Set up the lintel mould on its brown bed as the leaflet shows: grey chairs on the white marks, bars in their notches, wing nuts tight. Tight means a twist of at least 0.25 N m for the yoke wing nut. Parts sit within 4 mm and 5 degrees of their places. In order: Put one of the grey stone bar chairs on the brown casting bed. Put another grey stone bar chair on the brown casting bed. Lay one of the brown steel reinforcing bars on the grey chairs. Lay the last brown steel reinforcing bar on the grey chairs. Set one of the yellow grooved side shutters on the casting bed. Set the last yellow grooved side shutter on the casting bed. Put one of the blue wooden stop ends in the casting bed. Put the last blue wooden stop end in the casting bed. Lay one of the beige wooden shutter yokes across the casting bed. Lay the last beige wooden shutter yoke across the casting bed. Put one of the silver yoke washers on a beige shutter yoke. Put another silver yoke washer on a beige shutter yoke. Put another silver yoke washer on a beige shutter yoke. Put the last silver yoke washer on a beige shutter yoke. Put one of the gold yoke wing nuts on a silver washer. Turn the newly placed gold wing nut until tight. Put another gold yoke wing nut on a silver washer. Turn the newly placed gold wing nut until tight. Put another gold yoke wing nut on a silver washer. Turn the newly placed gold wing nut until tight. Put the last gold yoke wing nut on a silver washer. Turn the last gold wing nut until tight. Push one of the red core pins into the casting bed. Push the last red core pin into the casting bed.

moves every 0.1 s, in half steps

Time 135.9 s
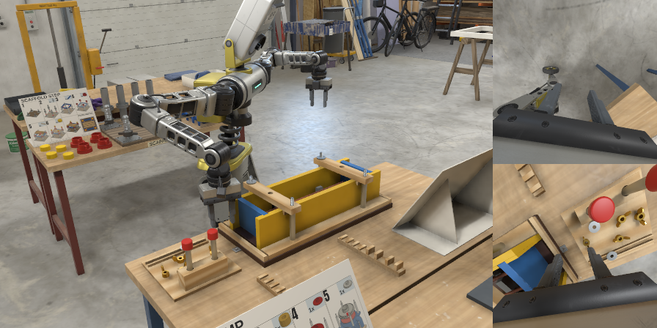C523 R474670540500600500406500466048e420590582 L579644760500600500588499452050e527596810

R431554445e500512498
R458570467
R482584484
R496574494
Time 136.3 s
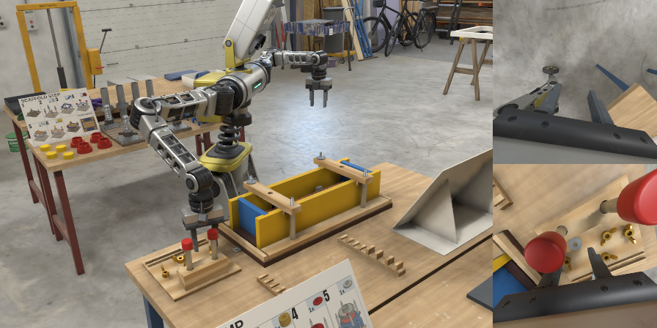C523 R463685532500600500406500466048e422593579 L579645760500600500588500452050e527596810

R500550498
R500524500
hold
hold
hold
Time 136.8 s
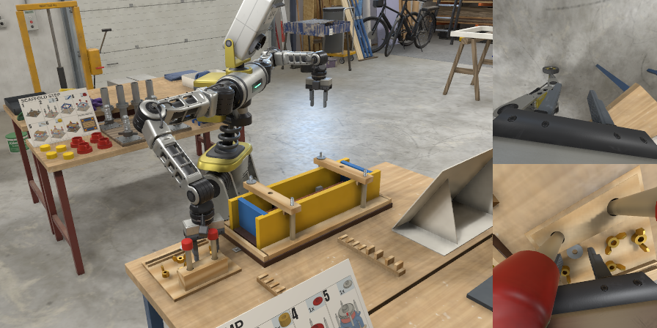C523 R463691532500600499406500465048e425594577 L579645760500600500588500452050e527596810

hold
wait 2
R500514502
R500526504
R500528502502502500500
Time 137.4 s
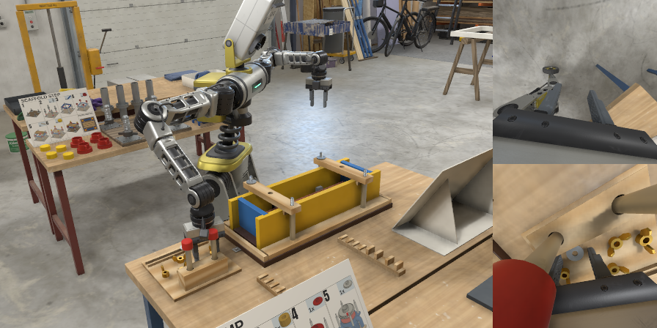C523 R463695533500600500406500466048e426595576 L579645760500600500588500452050e527596810

R500522500e506514494
R502512500e502510498
hold
hold
hold
